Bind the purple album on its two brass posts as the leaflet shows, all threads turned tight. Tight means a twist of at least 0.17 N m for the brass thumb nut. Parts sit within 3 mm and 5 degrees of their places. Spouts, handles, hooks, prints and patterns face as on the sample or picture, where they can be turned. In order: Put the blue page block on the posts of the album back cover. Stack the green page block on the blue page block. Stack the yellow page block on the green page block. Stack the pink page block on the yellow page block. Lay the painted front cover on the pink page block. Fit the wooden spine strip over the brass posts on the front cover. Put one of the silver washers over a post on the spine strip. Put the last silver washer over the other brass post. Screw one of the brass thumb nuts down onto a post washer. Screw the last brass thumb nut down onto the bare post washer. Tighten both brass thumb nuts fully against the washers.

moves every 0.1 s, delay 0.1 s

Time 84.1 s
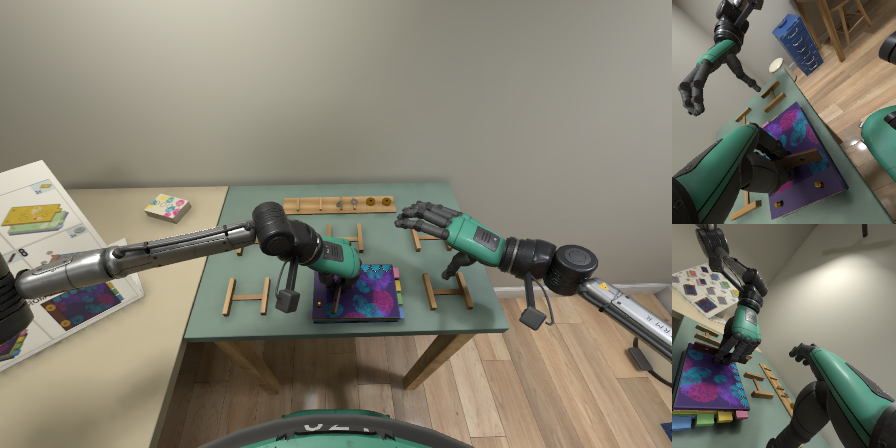C551 R542616325445577534435436541096t515472614i521621614m504622616r488622612l471618591e615576226 L502631315495599509401496490000t515460625i524449626m506449626r490460566l479461560e404570278 E500548

Lt501490496i498506498m500506497r500500497l501500497
Lt501489496i498507497m500506497
Lt501492497i499504498m499504498l501500499
L500500500t500498500i500499500m500499500r500500501l500500501
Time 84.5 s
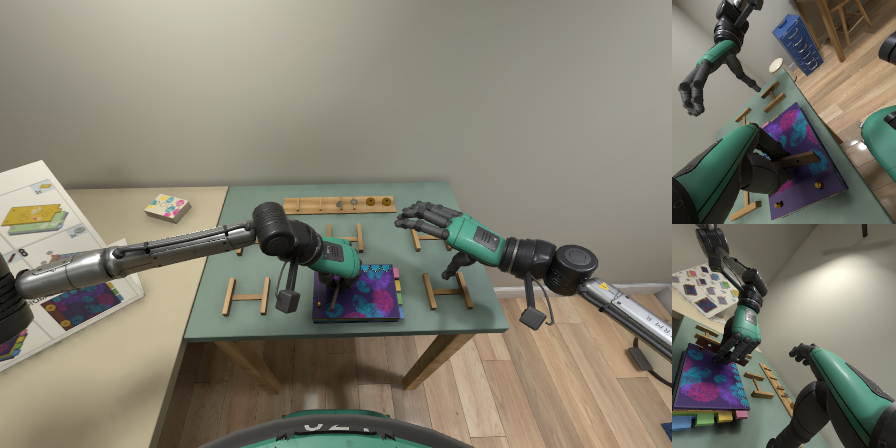C551 R542616325445577534435436541096t515472614i521621614m504622616r488622612l471618591e615576226 L502631315495599509401496490000t515458624i524451625m506451625r490460563l479461557e404570278 E500548

L500501500t500504500i500493501m500495500r500500502
Lt500508500i500493500m500491500
Lt500514500i500492499m500488500r500500502l500500501
Lt500517501i501484500m500484501l500500501
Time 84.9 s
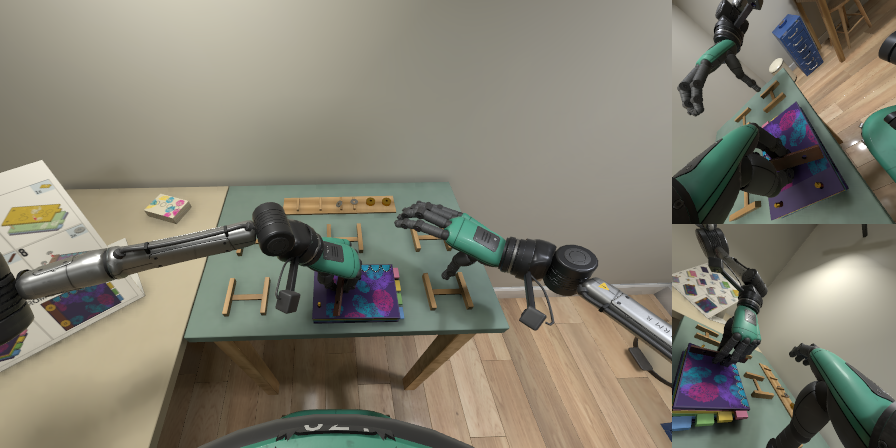C551 R542616325445577534435436541096t515472614i521621614m504622616r488622612l471618591e615576226 L502631315495599509401496490011t515468624i524444624m506440625r490460565l479461559e404570278 E500548

Lt500518501i500476500m500483501
Lt500511500i501480500
Li499480500m500493500
Li498487500
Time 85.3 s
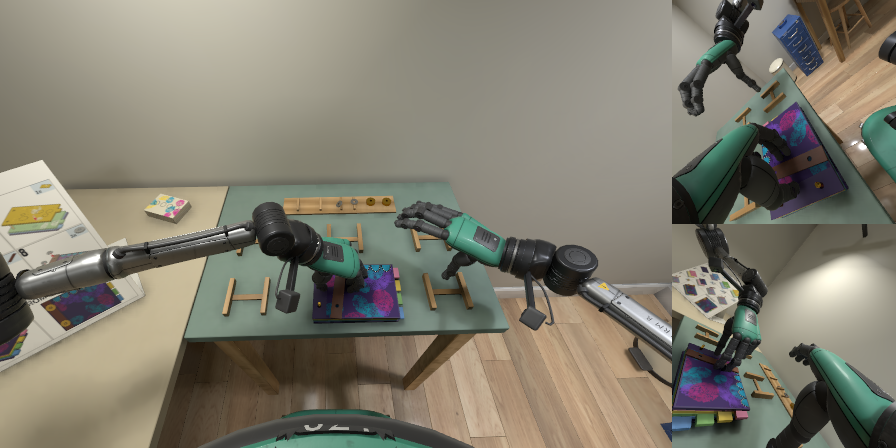C551 R542616325445577534435436541096t515472614i521621614m504622616r488622612l471618591e615576226 L502631315495599509401496490042t515481624i524423624m506426626r490460566l479461559e404570278 E500548

hold
L501500500
L503499500i500499500
L504495501498502499500i500501500
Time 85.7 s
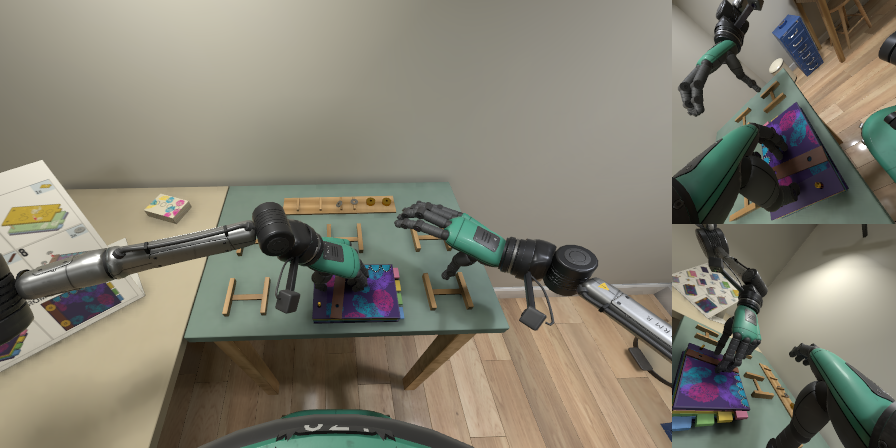C551 R542616325445577534435436541096t515472614i521621614m504622616r488622612l471618591e615577226 L503631315495600509401496490047t515482624i522416624m506425626r490460566l479461559e404570278 E500548

L505490502495504498500i501505501
L504488503494505497500i501508501
L504488502494505497500e504493508
L502492501496504498500i501505500
